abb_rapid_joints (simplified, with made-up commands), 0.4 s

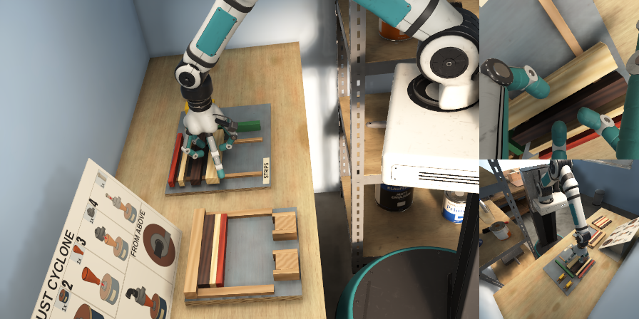R joints 1 46 96 0 37 -15, 620 -5 68, 0 0 -100, 97 25 0, 43, tips 0 -30 133, 112 -37 130, 17 24 132, -17 24 133, -111 -36 131. Torso joints 715. Base. Camera 116 982 985, 30 -69 -66, -95 -28 -14
MoveAbsJ [0.7,46.2,96.5,0.3,37.0,-15.1], v10, fine, tool0;
g_MoveTo 43.0;
Set_thumb [0.0,-29.6,132.7];
Set_index [112.0,-36.6,130.0];
Set_middle [17.2,23.7,132.4];
Set_ring [-17.3,24.1,132.7];
Set_little [-111.3,-36.2,130.6];
Set_torso [715.4];
Set_base [0.0,0.0,0.0];

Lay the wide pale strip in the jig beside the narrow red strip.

MoveAbsJ [2.8,49.8,94.4,0.2,35.7,-17.1], v100, fine, tool0;
g_MoveTo 42.7;
Set_thumb [0.0,-29.9,132.9];
Set_index [113.8,-37.2,128.1];
Set_middle [17.2,23.9,132.4];
Set_ring [-16.9,23.6,132.7];
Set_little [-113.4,-37.0,128.4];
Set_base [0.1,-0.1,0.0];
